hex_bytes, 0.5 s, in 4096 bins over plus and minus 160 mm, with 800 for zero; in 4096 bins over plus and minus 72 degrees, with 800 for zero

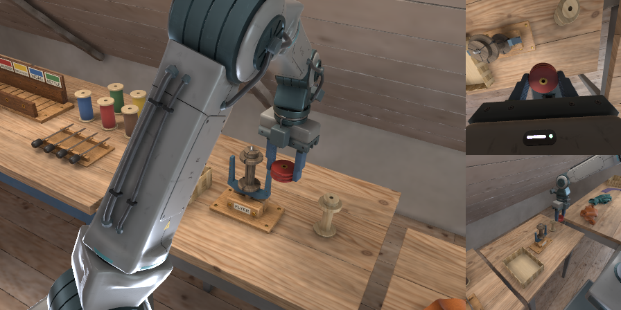R 125 503 715, 0 100 0, 80 0 -60, 52. Camera 720, 2 55 83, 100 -4 0

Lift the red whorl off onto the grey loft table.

76D940D268047F98D19DB
